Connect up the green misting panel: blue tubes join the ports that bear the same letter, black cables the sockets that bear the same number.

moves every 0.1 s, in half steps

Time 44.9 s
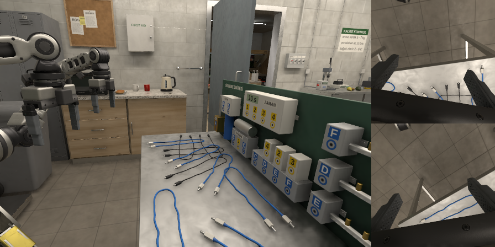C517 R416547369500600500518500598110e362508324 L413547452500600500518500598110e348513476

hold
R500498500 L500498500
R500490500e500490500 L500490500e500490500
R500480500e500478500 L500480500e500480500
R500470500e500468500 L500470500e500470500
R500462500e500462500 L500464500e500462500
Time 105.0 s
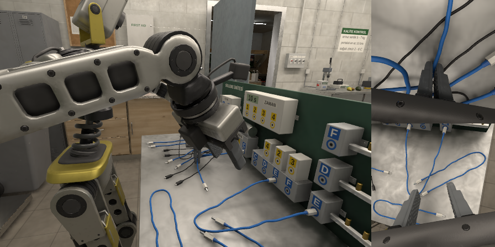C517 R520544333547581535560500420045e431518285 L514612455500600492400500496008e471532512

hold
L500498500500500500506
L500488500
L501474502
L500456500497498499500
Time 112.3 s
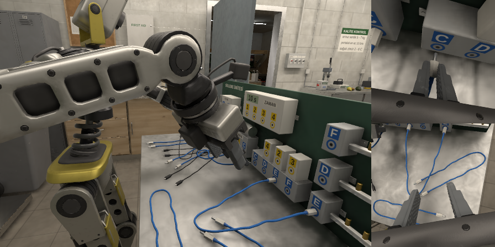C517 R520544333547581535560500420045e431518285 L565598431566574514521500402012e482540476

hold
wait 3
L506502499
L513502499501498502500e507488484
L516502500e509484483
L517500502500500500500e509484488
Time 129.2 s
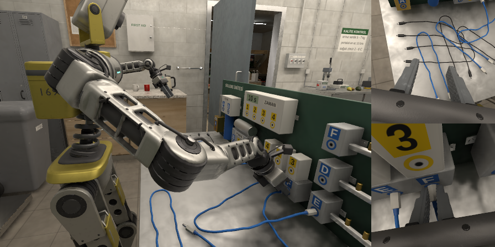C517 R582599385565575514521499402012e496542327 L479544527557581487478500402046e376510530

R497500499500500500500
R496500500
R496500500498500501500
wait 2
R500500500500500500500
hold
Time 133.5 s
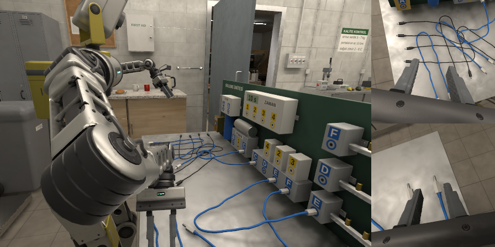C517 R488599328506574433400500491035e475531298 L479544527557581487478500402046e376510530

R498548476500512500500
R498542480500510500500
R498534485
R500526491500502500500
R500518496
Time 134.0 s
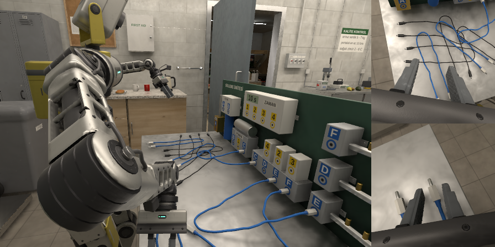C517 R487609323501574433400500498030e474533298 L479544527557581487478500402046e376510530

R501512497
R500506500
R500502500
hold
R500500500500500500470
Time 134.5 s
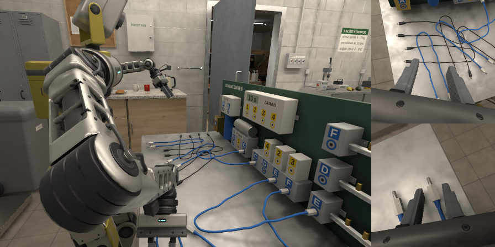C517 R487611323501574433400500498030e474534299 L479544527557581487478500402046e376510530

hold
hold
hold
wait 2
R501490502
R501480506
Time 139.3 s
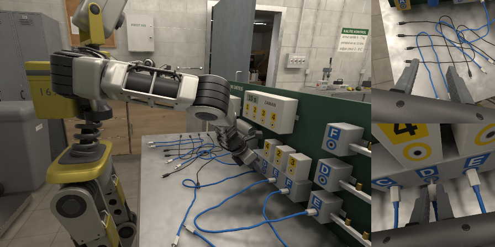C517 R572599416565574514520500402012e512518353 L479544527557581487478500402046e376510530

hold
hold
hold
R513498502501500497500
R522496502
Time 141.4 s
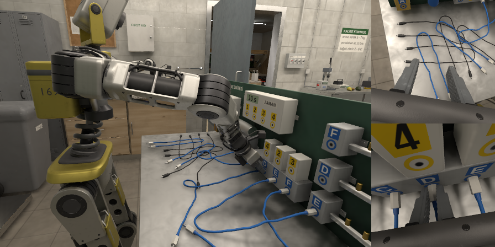C517 R575599416565575514521499402012e513518355 L479544527557581487478500402046e376510530

R500500500500500500500
hold
hold
hold
R496500500500500500510
R493502499499500503512
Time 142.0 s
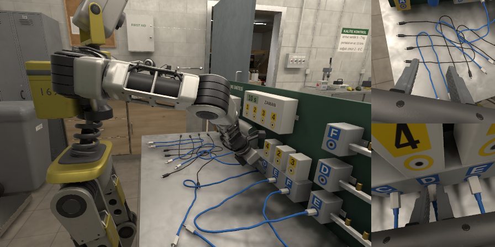C517 R575599416565575514521499402024e512518355 L479544527557581487478500402046e376510530

R493500499
R499496498500500500506
R495490499
R486480496
R475470493500496500500
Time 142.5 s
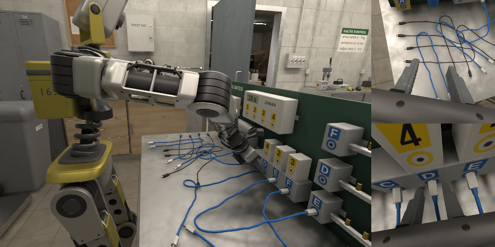C517 R572596416564575514522499402030e513516353 L479544527557581487478500402046e376510530

R467466491500488500500
R464472489500476500500
R463480487500464500503e492470445
R462492485500452500500e486484439
R462500482500444500500e478500425 Le497500499
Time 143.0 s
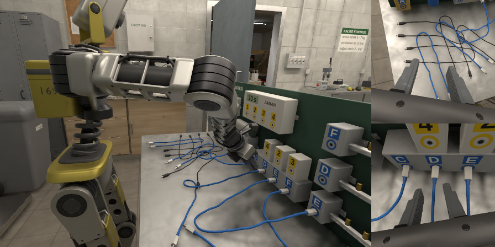C517 R562590412557575533551499414033e511509339 L479543527557581487478500402046e376510530

R461504481500440500500e475504427
R462504482501442502500e478494446
R467498487500448500500e488476470 Le503496501
R470502487500454500500e499456498 Le500500500
R472504488500460500500e509438525
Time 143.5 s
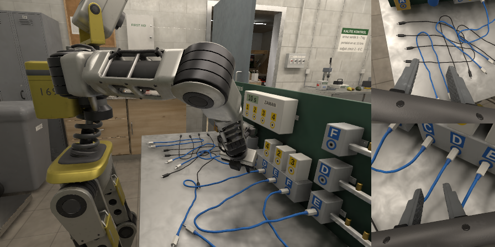C517 R553591408535575556585500447033e507506328 L479544527557581487478500402046e376510530

R489496493502476499500e509448527
Re501486506
Re495516487
Re491530475
Re488542467 Le497498499
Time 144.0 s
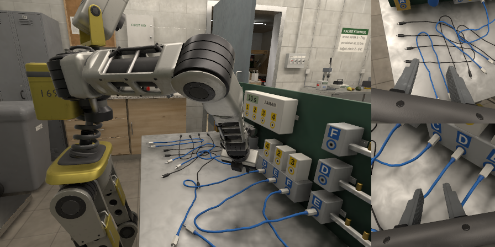C517 R552591407531575558588500453033e507503328 L479544527557581487478500402046e376511531

Re484544468
Re484544472
Re484546477
Re484544479
Re483544482
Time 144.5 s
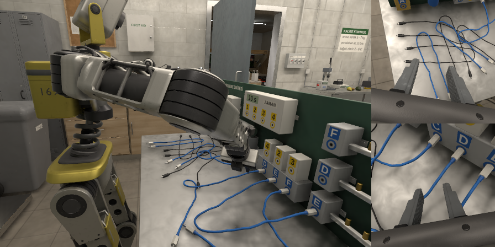C517 R552591407531575558588500453033e503514321 L479544527557581487478500402046e376510530

Re482546485
Re480546486
Re483542491
R496502498500496500503e483538491
R483502491498478501500e484522488
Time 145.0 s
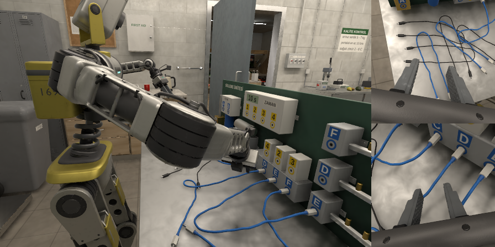C517 R551591407529575559590500456036e498526317 L479544527557581487478500402046e376510530

R471502485498458501500
R463500480500446500500
R459502477502440499500
R457502476502438499500
R456502475502438499500
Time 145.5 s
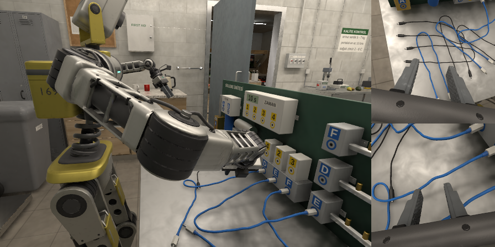C517 R541592400497575566600500505036e495529315 L479544527557581487478500402046e376510530

R456500475502438499500
R456502472501438502503
R458502471500440500500
R460502470500440500500
R459502468500438500500
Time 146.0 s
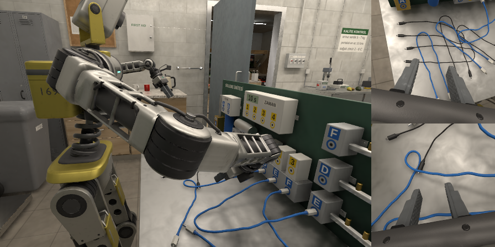C517 R530592392462574555582500557039e497530318 L479544527557581487478500402046e376510530

R458502466500438500500
R460502465500440500500
R461502464498440501500
R461502464498440501500
R463502463500440500503
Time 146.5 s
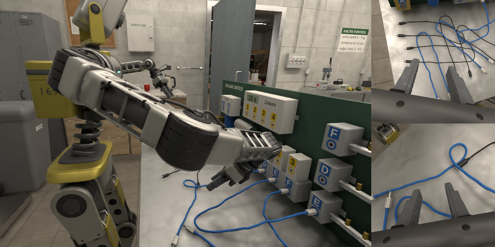C517 R519593383439574526539500592039e500530324 L479544527557581487478500402046e376510530

R464502465500440500500
R466502464498440501500e513488515
R466502464500440500500
R468502463500440500500
R469502462500440500500
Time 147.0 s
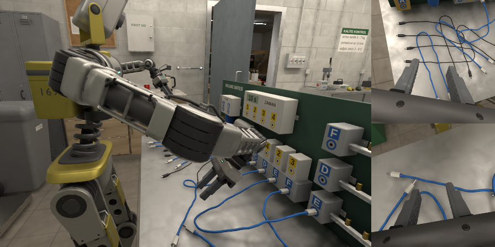C517 R510593373434575490484500599042e502528327 L479544527557581487478500402046e376510530

R470502464498440501500
R471502466498440501500e505490504
R473502465500440500503e508476502
R475502464501442502500e511468503
R475502464501442502500e509468500
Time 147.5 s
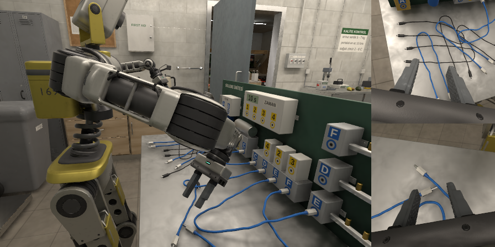C517 R503594363449574456435500576045e504524327 L479544527557581487478500402046e376510530

R475502468500440500500e508474502
R475502468500440500500e507474505
R479500471500444500500e504482502
R482500473500450500500e501488497
R486502480500462500500
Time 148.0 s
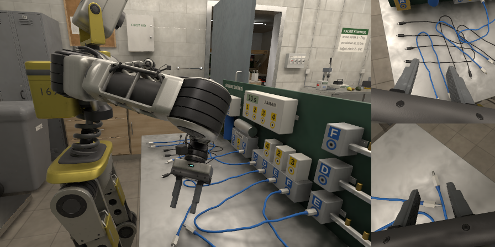C517 R498594355477574437406500534045e505518327 L479544527557581487478500402046e376510530

R490500487500476500500
R494500494500488500500
hold
hold
R497510495498500501497
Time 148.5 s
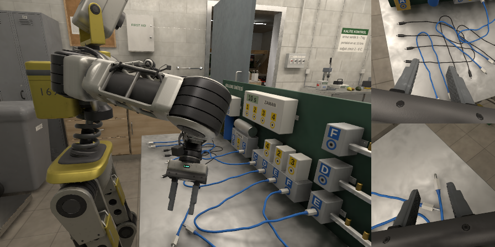C517 R497594354483574435403500526045e505518327 L479544527557581487478500402046e376510530

R494522490
R490538483500502500490
R489548476500502500484
R488548475
R490544478
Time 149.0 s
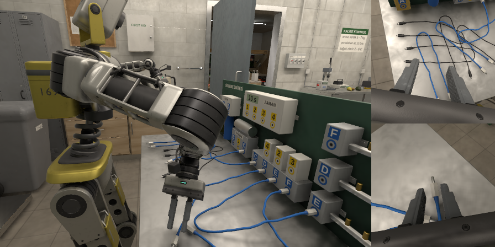C517 R494605349482574435404499527026e504523326 L479544527557581487478500402046e376510530

R494536485
R497528490
R498518497
R499512498
R499506498
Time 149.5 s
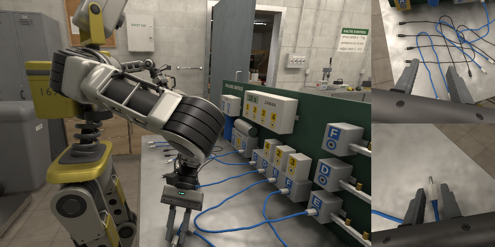C517 R493611347482574435404500527026e503526326 L479544527557581487478500402046e376510530

hold
hold
R500500500500502500474
hold
hold
hold
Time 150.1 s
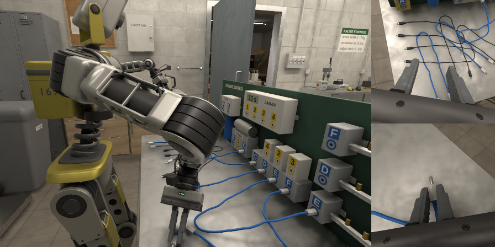C517 R493611347481574435404500527012e503526326 L479544527557581487478500402046e376510530

hold
hold
R501490502
R501480506
R503466510500502500500
R504454511500508500500
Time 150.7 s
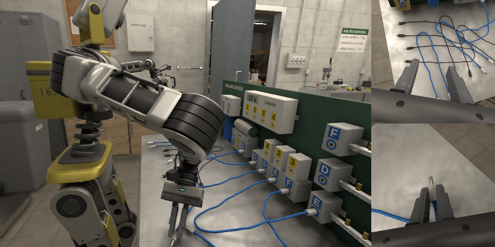C517 R493607348481574435404500528012e503524325 L479544527557581487478500402046e376510530

R505448513500522500500
R505450513500534500500
R505456513500546500500
R506460515500554500500
R508462514500558500500
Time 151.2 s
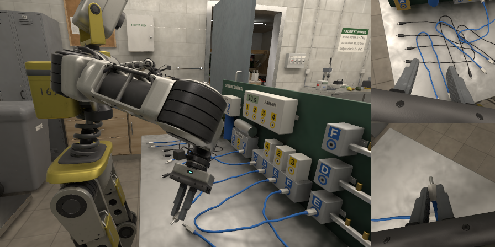C517 R495594351461574445419500558012e502518320 L479544527557581487478500402046e376510530

R509462516500560500500
R509462516500560500500
R510464517500560500500
R510464517501558502500
R511462519501558502500e480484472
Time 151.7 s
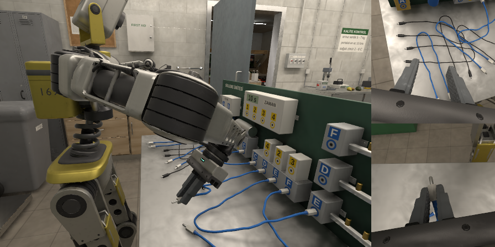C517 R497584356438574474461499592012e497515313 L479544527557581487478500402046e376510530

R513462518500560500500e481480474
R515462519500560500500
R515464519500558500500
R517464518500558500500
R522470515500560500500
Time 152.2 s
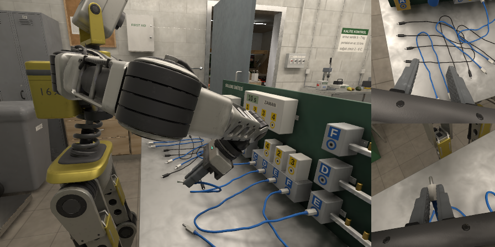C517 R501574361433574511515500599012e491511305 L479544527557581487478500402046e376510530

R530476513500560500500
R538484510500560500500
R545492507500558500500
R550498504502558499500
R551500501502560499500
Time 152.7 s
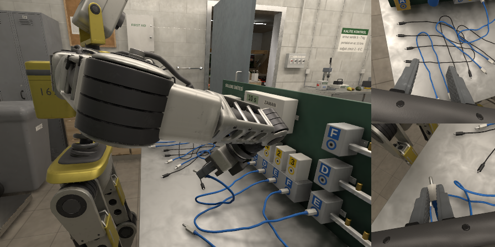C517 R512570363449574544565499576012e483510299 L479544527557581487478500402046e376510530

R553500500500560500500
R556498501500558500500e480492486
R557498500500558500500
R556498498500560500500
R555500496500560500500
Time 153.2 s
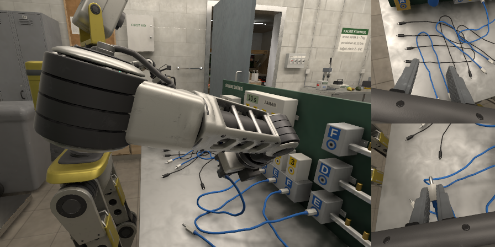C517 R526570364479573565595500531012e477509295 L479544527557581487478500402046e376510530

R557500495499560498500
R557500495499558498500
R556498493500558500500
R556498493500560500500
R557498491500560500500
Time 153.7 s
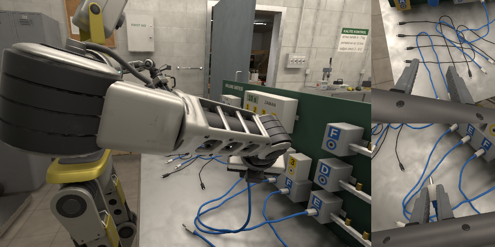C517 R542570362516574566597500476012e472509292 L479544527557581487478500402046e376510530

R556498489502560499500
R556498489500560500500
R554500490500558500500
R551500489500558500500e518488508
R549500486500558500500
